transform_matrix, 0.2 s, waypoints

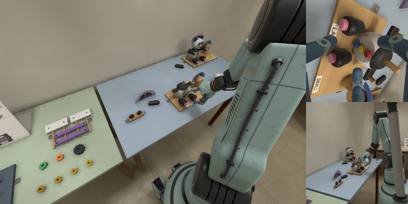R 326 -283 122, 50 20 -84, 87 -12 49, 65, tips 0 -41 147, 35 22 147, -34 21 147. Base. Head -31 52. Camera 37 171 675, 53 -32 -79, -51 -86 0
matrix: 0.006 0.866 0.501 0.326 0.973 -0.120 0.196 -0.283 0.230 0.486 -0.843 0.122; gripper: 0.065; thumb: 0.000 -0.041 0.147; index: 0.035 0.022 0.147; middle: -0.034 0.021 0.147
base: 0.000 0.000 0.000
head: -0.540 0.908

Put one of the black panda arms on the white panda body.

matrix: 0.036 0.924 0.380 0.356 0.945 -0.155 0.288 -0.246 0.325 0.348 -0.879 0.135; thumb: 0.000 -0.040 0.147; middle: -0.034 0.020 0.147
head: -0.539 0.908
